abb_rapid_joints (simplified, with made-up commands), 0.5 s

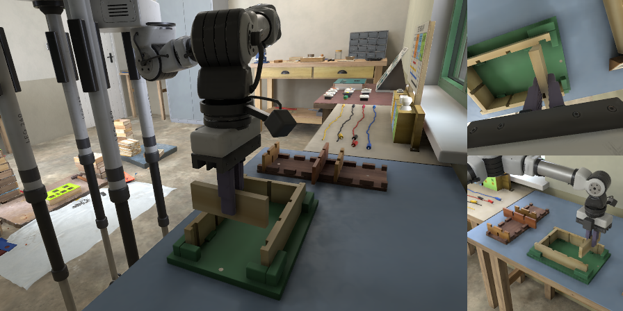R joints 27 102 99 78 76 84 -77, 490 -547 106, 0 0 -100, -44 -90 0, 11. Torso joints 587. Base. Camera 520 -923 320, -6 94 -35, 100 5 -4
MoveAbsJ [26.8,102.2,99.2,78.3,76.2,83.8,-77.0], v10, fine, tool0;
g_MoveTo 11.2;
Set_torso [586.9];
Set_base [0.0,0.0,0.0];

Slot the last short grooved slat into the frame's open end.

MoveAbsJ [29.4,100.8,100.4,75.3,76.8,83.0,-80.0], v50, fine, tool0;
g_MoveTo 0.2;
Set_base [0.2,-0.1,0.0];
